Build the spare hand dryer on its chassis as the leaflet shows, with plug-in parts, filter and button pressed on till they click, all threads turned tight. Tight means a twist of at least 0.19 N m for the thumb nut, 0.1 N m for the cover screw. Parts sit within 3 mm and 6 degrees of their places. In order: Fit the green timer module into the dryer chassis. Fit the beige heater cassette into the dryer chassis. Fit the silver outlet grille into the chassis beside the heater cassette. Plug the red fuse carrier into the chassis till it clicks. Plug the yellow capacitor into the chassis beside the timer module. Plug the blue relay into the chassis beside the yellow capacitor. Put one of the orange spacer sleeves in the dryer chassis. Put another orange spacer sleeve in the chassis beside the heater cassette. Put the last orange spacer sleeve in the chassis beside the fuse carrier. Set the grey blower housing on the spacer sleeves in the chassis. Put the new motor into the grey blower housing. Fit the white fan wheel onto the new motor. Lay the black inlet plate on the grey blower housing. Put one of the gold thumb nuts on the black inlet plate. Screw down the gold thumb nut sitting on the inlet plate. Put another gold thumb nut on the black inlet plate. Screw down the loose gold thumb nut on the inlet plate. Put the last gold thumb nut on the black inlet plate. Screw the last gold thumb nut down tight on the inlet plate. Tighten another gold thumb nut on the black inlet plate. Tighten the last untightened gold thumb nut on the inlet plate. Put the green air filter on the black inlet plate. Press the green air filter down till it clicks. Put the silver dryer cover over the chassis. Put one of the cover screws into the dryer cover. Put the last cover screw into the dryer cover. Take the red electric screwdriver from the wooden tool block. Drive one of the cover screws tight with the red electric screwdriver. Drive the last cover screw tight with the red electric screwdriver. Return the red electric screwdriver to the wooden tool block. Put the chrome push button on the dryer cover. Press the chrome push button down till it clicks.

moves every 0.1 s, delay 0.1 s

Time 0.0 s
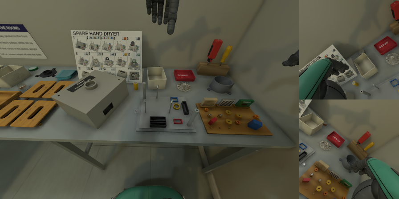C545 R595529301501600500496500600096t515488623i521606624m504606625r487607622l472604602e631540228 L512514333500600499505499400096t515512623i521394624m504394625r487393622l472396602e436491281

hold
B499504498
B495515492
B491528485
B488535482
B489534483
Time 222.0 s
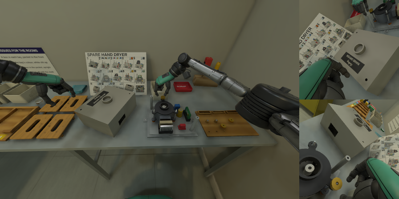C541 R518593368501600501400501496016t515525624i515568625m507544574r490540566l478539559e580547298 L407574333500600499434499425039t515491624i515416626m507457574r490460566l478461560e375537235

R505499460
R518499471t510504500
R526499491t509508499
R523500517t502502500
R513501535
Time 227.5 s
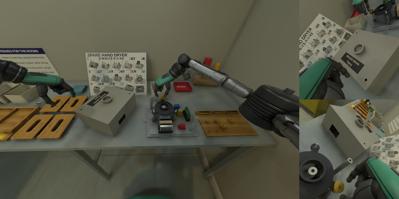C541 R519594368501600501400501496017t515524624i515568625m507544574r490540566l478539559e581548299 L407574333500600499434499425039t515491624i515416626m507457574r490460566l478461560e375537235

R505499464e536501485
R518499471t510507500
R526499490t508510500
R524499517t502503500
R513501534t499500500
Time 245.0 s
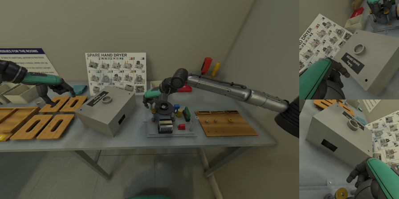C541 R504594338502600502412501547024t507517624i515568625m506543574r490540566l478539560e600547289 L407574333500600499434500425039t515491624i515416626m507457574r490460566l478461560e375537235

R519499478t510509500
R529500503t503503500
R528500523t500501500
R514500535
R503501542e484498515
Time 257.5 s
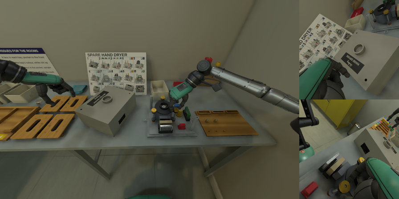C541 R536593343501600501405501470017t515525624i515568626m506545564r490541558l478541552e604548286 L407574333500600499434500425039t515491624i515416626m507457574r490460566l478461560e375537235

R498500507m500498505r500499505l500499504
R500499502501500500500m500499503
Rm500500502r500501503l500500502
Rr500500502
R498500498m500501502r500500502l501500502
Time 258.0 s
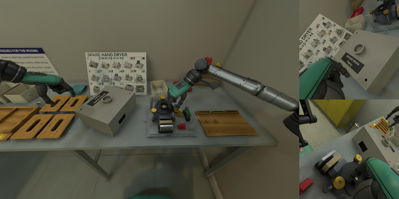C541 R535593345501600502405501470016t515525624i515570626m507543572r490540564l478540557e603548287 L407574333500600499434500425039t515491624i515416626m507457574r490460566l478461560e375537235

R491500492
R486500483
R497499472
R513499467
R525500478t510508500
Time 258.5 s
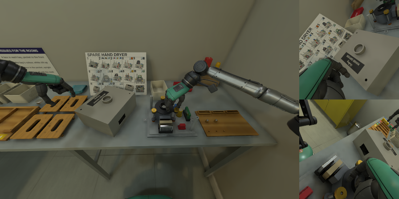C541 R533593339501600503405502470023t506518624i515570626m507543574r490540566l479540559e606548284 L407574333501600499434500425039t515491624i515416626m507457574r490460566l478461560e375537235

R528499498t509510499
R519500522t502503500e494497507
R503501537t499500500e480498521
R485500534
R475500528t499499500i497490498
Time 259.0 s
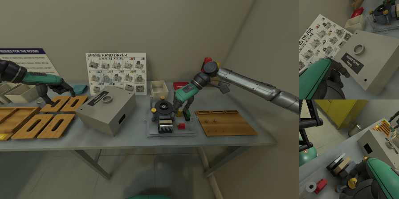C541 R541593341500600501405500469020t516526624i518578627m507543574r490540566l479540559e608548283 L407574333500600500434500425039t515491624i515416626m507457574r490460566l478461560e375537236

R474501501i499490498
R481500477i500497499
R497499463i499504501
R513498464i499504501
R525499477t510506500e523495478
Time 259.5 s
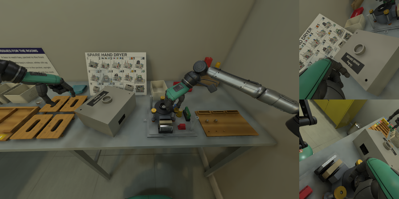C541 R533593340501600503405502470021t506519624i515567625m507544574r490540566l479540559e606549284 L407574333500600499434500425039t515491624i515416626m507457574r490460566l478461560e375537235

R528499498t508510499i500501500
R519500522t501503500
R503501537t499500500
R485501535
R474501530i497492499
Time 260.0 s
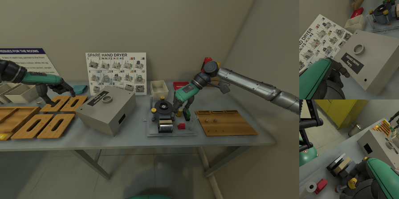C541 R541593341500600500405500468019t516526624i519576626m507544574r490540566l479540559e608549283 L407574333500600500434500425039t515491624i515416626m507457574r490460566l478461560e375537236

R473502502i499489499
R481499477i500497500e507498495
R497498463i498505501e522496482
R514498463i499504500
R525500477t509505500i500502500
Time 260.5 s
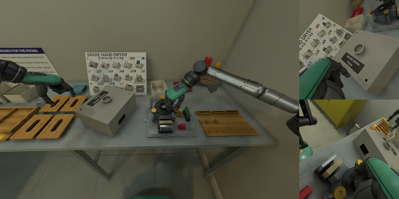C541 R533593340501600503405502470020t507520624i515567625m507544574r490540566l479540559e606548284 L407574333500600499434500425039t515491624i515416626m507457574r490460566l478461560e375537235

R528499498t509509500
R519500522t502503500
R503501537t500501500
R484501534t498499500
R474500530t499499500e474498523
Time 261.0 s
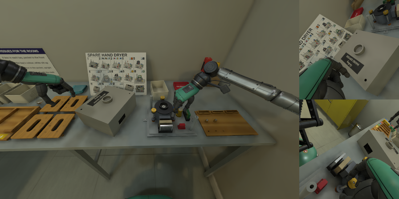C541 R541593343500600501405500469021t516526624i518581627m507544574r490540566l479540559e605549286 L407574333500600500434500425039t515491624i515416626m507457574r490460566l478461560e375537237

R473502503i498489499
R481499478i500497500
R497499463i499505501
R514499463
R524499477t509506500
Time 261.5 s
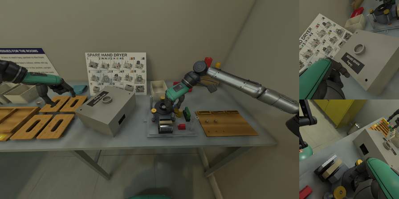C541 R534594338501600503405502470024t506517624i515568626m507544574r490540566l479540559e609549281 L407574333500600499434500425039t515491624i515416626m507457574r490460566l478461560e375537235

R527499498t508509500
R519500523t502503500e495498506
R504501537t499500500e480498521
R485500534e473499526
R475500529t499499500i497491499
